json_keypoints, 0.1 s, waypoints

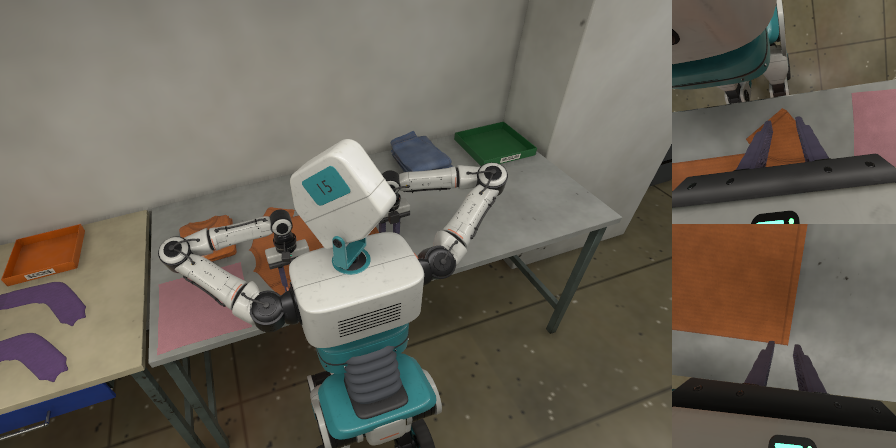R 328 -216 877, 0 0 -100, 1 -100 0, 35. L 237 149 877, -15 1 -99, -1 100 1, 43. Base. Camera -654 199 1936, 72 -17 -67, -29 -95 -8
{"right": {"points": [327.8, -216.3, 996.6, 327.5, -188.7, 876.6, 328.0, -243.8, 876.6]}, "left": {"points": [255.1, 147.8, 995.6, 236.5, 180.7, 877.4, 237.3, 117.3, 876.7]}, "base": [0.0, 0.0, 0.000]}

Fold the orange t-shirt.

{"right": {"points": [327.7, -216.9, 938.2, 327.9, -188.4, 818.4, 327.6, -243.5, 817.9]}, "left": {"points": [252.4, 137.5, 937.6, 231.1, 169.2, 819.5, 231.6, 105.9, 819.4]}, "base": [-0.5, 0.0, 0.001]}
